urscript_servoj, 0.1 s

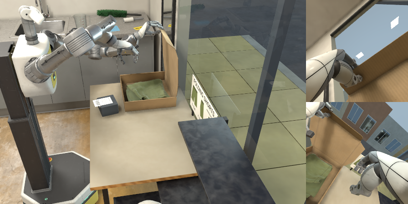R joints 124 68 -97 118 -103 70 -96, 567 -140 383, 17 -1 -98, 98 -7 17, 45, tips 14 20 134, 25 82 135, 6 82 135, -11 82 131. L joints 50 32 -35 86 -56 -39 95, 831 150 437, 99 -5 -16, -16 0 -99, 2, tips 17 -41 134, 26 -60 136, 6 -58 136, -11 -60 132. Torso joints 756. Base. Camera 351 -1647 1139, 19 80 -57, 97 -23 0
servoj([2.1636, 1.1876, -1.6990, 2.0568, -1.8001, 1.2224, -1.6788]) # right
rq_move(143) # right
set_thumb([0.014, 0.020, 0.134]) # right
set_index([0.025, 0.082, 0.135]) # right
set_middle([0.006, 0.082, 0.135]) # right
set_ring([-0.011, 0.082, 0.131]) # right
servoj([0.8806, 0.5641, -0.6034, 1.5045, -0.9845, -0.6742, 1.6645]) # left
rq_move(251) # left
set_thumb([0.017, -0.041, 0.134]) # left
set_index([0.026, -0.060, 0.136]) # left
set_middle([0.006, -0.058, 0.136]) # left
set_ring([-0.011, -0.060, 0.132]) # left
set_torso([0.756])
set_base([0.000, 0.000, 0.0000])

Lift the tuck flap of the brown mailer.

servoj([2.1632, 1.1875, -1.6992, 2.0555, -1.7999, 1.2219, -1.6800]) # right
rq_move(144) # right
set_thumb([0.013, 0.020, 0.134]) # right
set_index([0.025, 0.081, 0.135]) # right
servoj([0.8684, 0.5484, -0.5894, 1.4736, -1.0896, -0.6614, 1.7467]) # left
rq_move(255) # left
set_thumb([0.015, -0.051, 0.131]) # left
set_index([0.023, -0.052, 0.132]) # left
set_middle([0.007, -0.053, 0.133]) # left
set_ring([-0.011, -0.053, 0.129]) # left
set_base([0.000, 0.000, -0.0004])
